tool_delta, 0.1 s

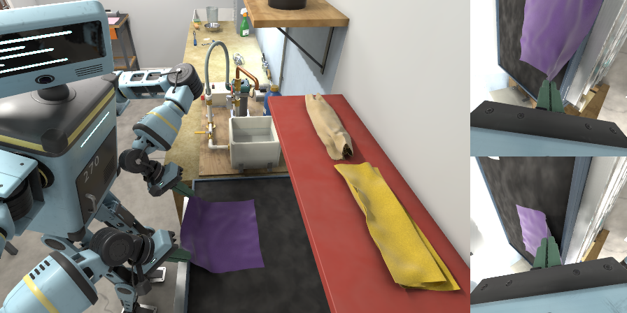R -131 680 355, 63 73 27, -67 68 -29, 2. L -147 679 574, 68 73 4, -73 68 -4, 1. Base. Camera 746, 0 67 74, 100 0 0

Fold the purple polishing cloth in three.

R500487488492502502498 L500487488492500500499
